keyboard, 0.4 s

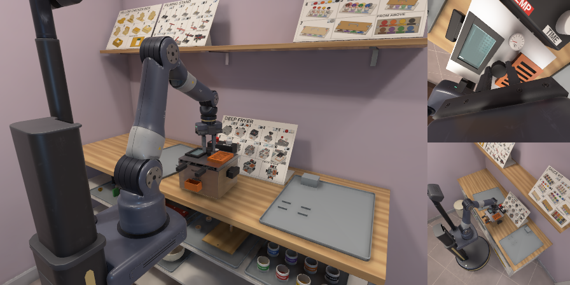R -21 375 1060, 0 100 0, 93 0 37, 32. Base. Camera 563, 0 31 95, 100 0 0

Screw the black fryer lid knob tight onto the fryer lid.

> e47 x32
